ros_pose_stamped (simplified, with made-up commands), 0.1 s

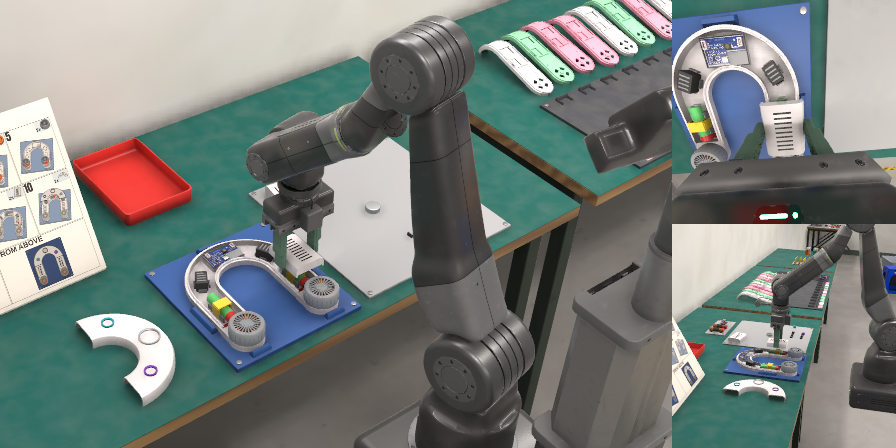R 466 12 63, 0 0 -100, 0 -100 0, 55. Base. Camera -643 893 1259, 59 -51 -62, -62 -78 6
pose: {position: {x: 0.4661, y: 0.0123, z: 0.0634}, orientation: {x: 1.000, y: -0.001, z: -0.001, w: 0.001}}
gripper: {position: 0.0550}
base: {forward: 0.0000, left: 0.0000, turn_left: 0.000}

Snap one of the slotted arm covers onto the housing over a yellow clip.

pose: {position: {x: 0.4658, y: 0.0123, z: 0.0597}, orientation: {x: 1.000, y: 0.001, z: 0.000, w: 0.000}}
gripper: {position: 0.0490}
base: {forward: 0.0000, left: 0.0001, turn_left: 0.000}
